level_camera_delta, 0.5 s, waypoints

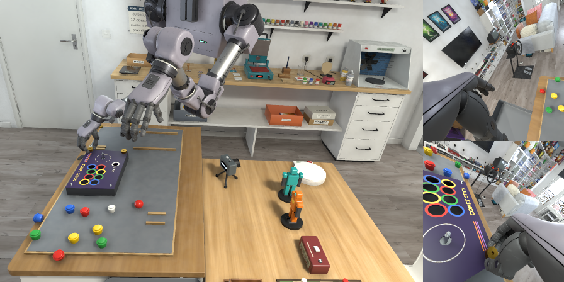R -521 771 1245, 1 100 0, -74 1 -67, 18, tips 13 29 124, 22 61 125, 5 62 125, -12 43 56, -28 40 51. L -150 361 712, 0 100 0, 58 0 81, 96, tips 15 12 123, 26 -105 124, 5 -106 125, -16 -106 122, -40 -102 103. Base. Camera 1723, 3 48 87, 100 -7 0

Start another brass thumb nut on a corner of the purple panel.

R499501500501626500485t503513497i500494498m500495498r500500500l500499501 L500500500
